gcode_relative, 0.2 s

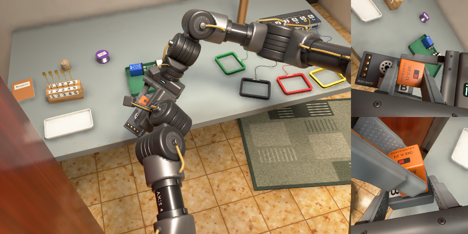R 666 -219 128, 33 55 -77, 94 -16 29, 65. L 665 -201 172, 64 -52 -57, -28 -85 46, 34. Camera 348 276 828, 26 -56 -79, -92 -39 -2

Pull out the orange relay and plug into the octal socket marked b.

T1 G91 G1 X0.0 Y0.0 Z0.0 A0.0 B0.0 C0.0 S54.8
T2 G91 G1 X3.8 Y-1.8 Z-0.1 A1.3 B4.7 C-2.3 S0.0
